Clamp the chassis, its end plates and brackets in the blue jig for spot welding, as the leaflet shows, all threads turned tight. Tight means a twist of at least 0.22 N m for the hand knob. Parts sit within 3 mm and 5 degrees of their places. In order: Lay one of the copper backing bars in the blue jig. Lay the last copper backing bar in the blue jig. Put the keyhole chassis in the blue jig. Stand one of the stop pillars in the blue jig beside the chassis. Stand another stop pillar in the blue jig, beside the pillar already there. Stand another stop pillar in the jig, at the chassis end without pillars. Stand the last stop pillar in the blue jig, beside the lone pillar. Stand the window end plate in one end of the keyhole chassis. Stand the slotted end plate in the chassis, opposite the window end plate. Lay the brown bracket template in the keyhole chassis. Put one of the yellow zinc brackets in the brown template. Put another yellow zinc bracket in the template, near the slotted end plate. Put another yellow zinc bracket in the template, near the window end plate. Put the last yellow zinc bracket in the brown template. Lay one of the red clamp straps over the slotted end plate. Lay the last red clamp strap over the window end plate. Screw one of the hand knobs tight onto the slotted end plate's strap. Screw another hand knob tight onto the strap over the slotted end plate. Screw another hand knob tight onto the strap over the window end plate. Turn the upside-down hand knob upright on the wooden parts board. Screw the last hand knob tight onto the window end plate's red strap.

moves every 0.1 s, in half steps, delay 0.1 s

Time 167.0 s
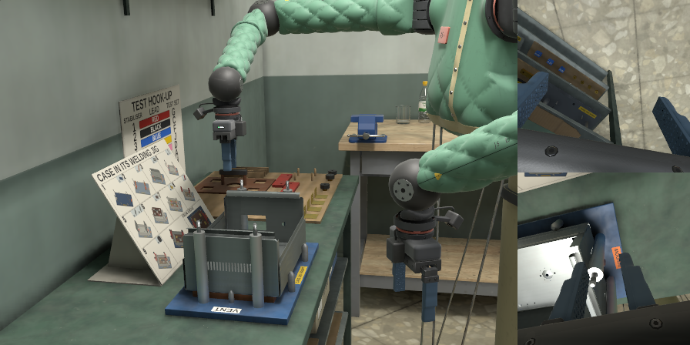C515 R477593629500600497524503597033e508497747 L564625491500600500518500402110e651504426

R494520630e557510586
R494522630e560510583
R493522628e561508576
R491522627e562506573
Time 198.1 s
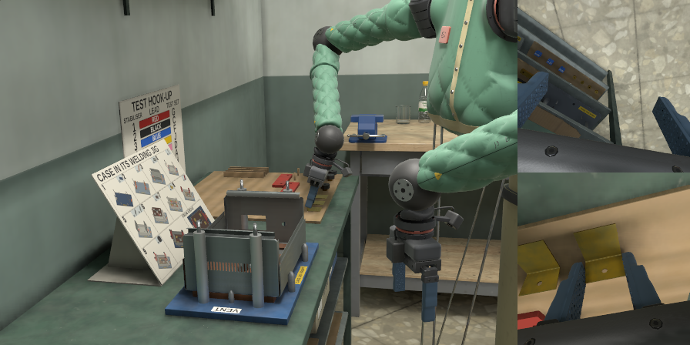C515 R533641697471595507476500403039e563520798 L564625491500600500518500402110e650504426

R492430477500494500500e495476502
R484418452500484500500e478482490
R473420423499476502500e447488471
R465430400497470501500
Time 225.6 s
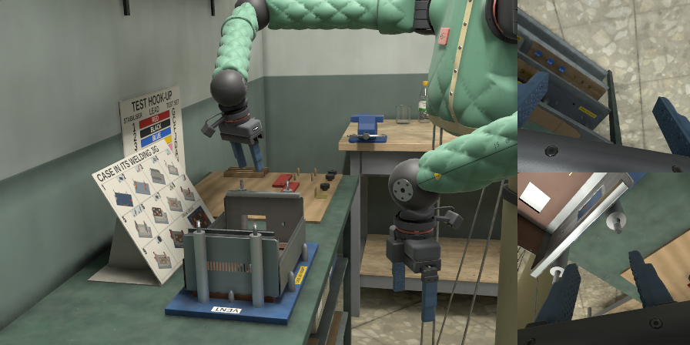C515 R493591619522596519436500577052e498492723 L564624491500600500518500402110e651505426

R542520575501582498500e537522595
R540520574500582500500e545522598
R539526576500582500500e551524598
R538524578500582500500e558522602
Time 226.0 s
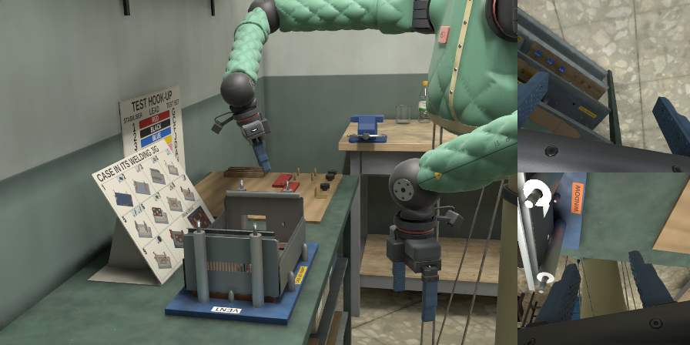C515 R502595634529596503490500600052e507495745 L564625491500600500518500402110e651504426

R535520574500580500500e563516597
R536524577498582499503e572520596
R535524574498582499500e576520592
R535522576500580500500e580518587
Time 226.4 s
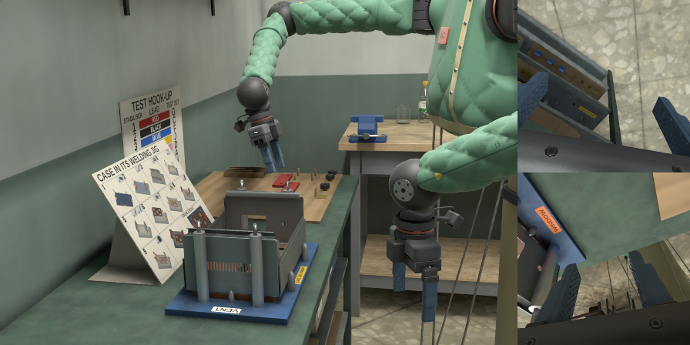C515 R509600650525596486548500588055e523498768 L564625491500600500518500402110e651505426

R534524578501582498500e588520588
R532522577500582500500e592516584
R533524580500582500500
R534524578500582500500
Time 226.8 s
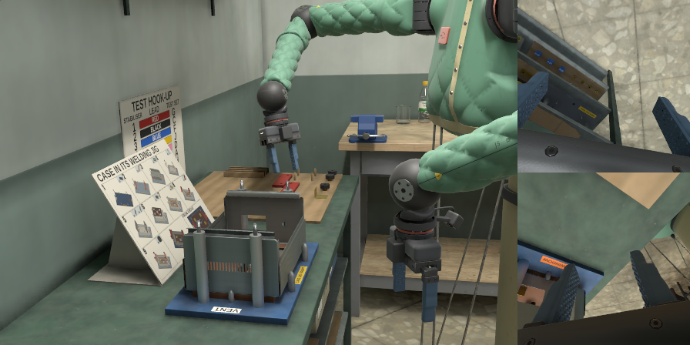C515 R516605665513596474589500546055e543502787 L564625491500600500518500402110e651505426

R533524580500584500500
R531522579500582500500
R531524583500582500500
R531524583500582500500
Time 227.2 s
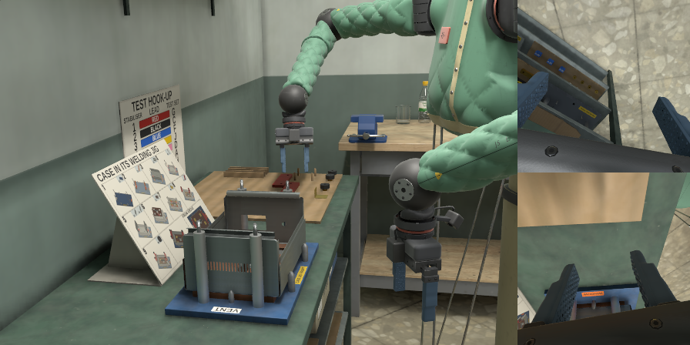C515 R523611681496596471599500488055e566505802 L564624491500600500518500402110e651505426

R532524582500582500500
R532522582500582500500
R532522582500582500500
R532522582500582500500
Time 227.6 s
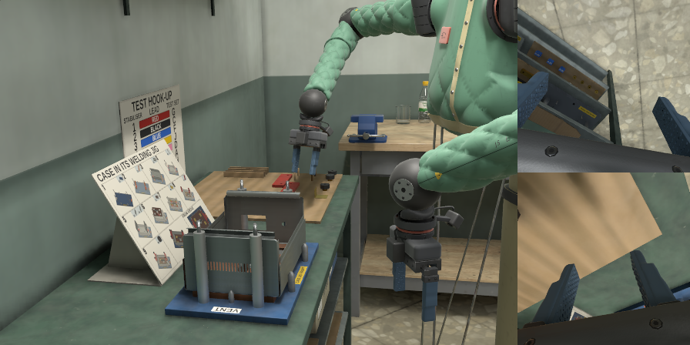C515 R530616699481596478575500434055e588505810 L564624492500600500518500402110e650505426

R531524583500580500500
R535524585500582500500
R537524586500584500500e552492510
R536524583500580500500e545496507
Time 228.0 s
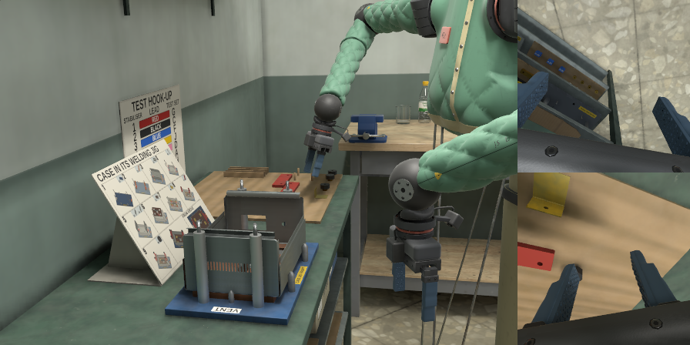C515 R537621716472596492525500403055e602502814 L564625491500600500518500402110e650505426

R532530573502570501500e522498505
R527536559502558501500e494498499
R519542537500536500500e471502496
R508540517500514500500
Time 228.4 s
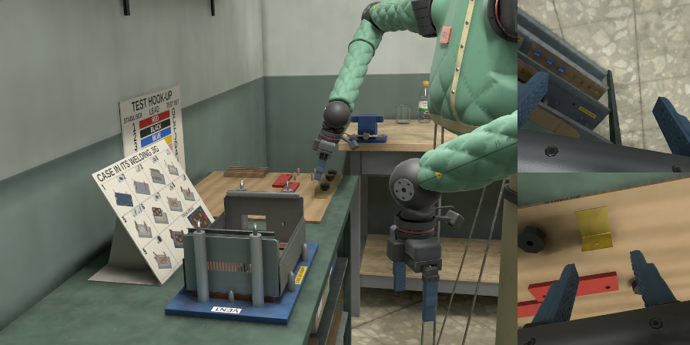C515 R543629730471595506478500402055e609501815 L564624492500600500518500402110e650505426

R504526502
hold
hold
hold
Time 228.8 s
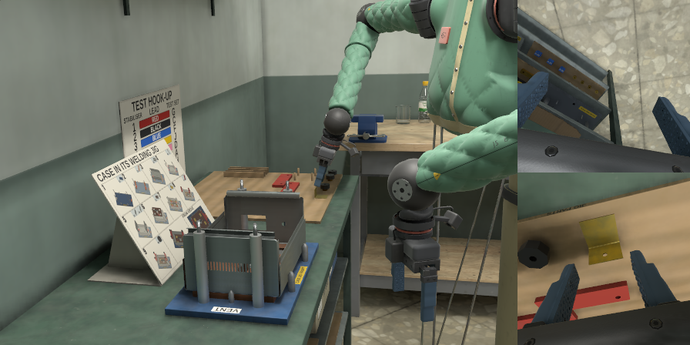C515 R544633731471596507476500403055e605502814 L564625492500600500518500402110e650505426

hold
hold
R499500497 L500498500
hold
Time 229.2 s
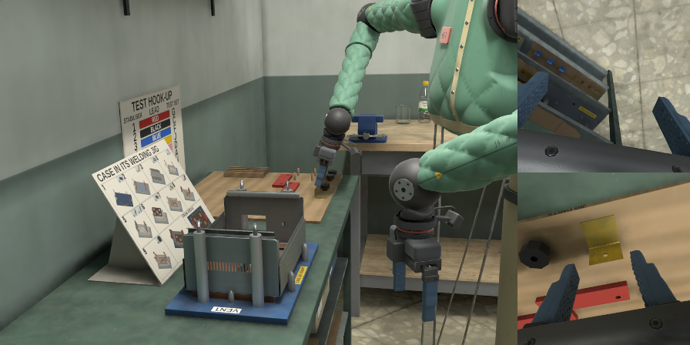C515 R544633731471596507476500403055e605502814 L564624492500600500518500402110e650505426

hold
hold
hold
R497508501500502500500
